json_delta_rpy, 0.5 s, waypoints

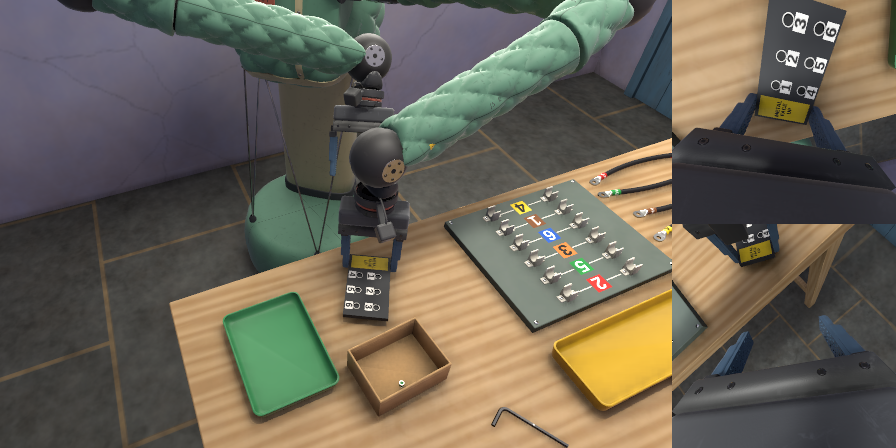R 589 320 79, 57 10 -82, 17 -99 0, 93. L 758 382 23, 12 2 -99, 16 -99 0, 73. Camera 1303 475 671, -68 -19 -71, -28 96 0

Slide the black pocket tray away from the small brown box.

{"right": {"position": {"x": 0.0, "y": 0.3, "z": 0.1}}, "left": {"position": {"x": -1.0, "y": -1.1, "z": -9.4}, "rotation": {"roll": 0.1, "pitch": -0.4, "yaw": 0.9}, "grip": 0.57}}
